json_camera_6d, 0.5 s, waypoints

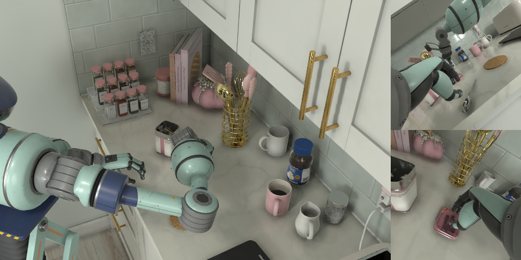R 7 112 1718, -12 70 70, 75 -40 53, 22, tips 15 28 124, 24 65 126, 6 66 125, -10 40 66. L -200 164 1629, 54 59 61, -82 53 21, 22, tips 15 -28 124, 23 -66 125, 6 -65 125, -10 -40 66. Camera 1197, 0 -79 -61
{"right": {"position": [0.007, 0.112, 1.718], "rotation": [-0.651, -0.587, 0.482, 0.750, -0.399, 0.527], "gripper": 0.022, "thumb": [0.015, 0.028, 0.124], "index": [0.024, 0.065, 0.126], "middle": [0.006, 0.066, 0.125], "ring": [-0.010, 0.040, 0.066]}, "left": {"position": [-0.200, 0.164, 1.629], "rotation": [0.205, 0.608, -0.767, -0.819, 0.535, 0.206], "gripper": 0.022, "thumb": [0.015, -0.028, 0.124], "index": [0.023, -0.066, 0.125], "middle": [0.006, -0.065, 0.125], "ring": [-0.010, -0.040, 0.066]}}

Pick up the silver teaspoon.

{"right": {"position": [0.007, 0.112, 1.718], "rotation": [-0.651, -0.587, 0.482, 0.750, -0.399, 0.527], "gripper": 0.021, "thumb": [0.015, 0.029, 0.124], "index": [0.024, 0.065, 0.126], "middle": [0.006, 0.065, 0.126], "ring": [-0.010, 0.040, 0.066]}, "left": {"position": [-0.201, 0.188, 1.654], "rotation": [0.206, 0.605, -0.769, -0.868, 0.476, 0.143], "gripper": 0.022, "thumb": [0.015, -0.028, 0.124], "index": [0.023, -0.066, 0.125], "middle": [0.006, -0.065, 0.125], "ring": [-0.010, -0.040, 0.066]}}
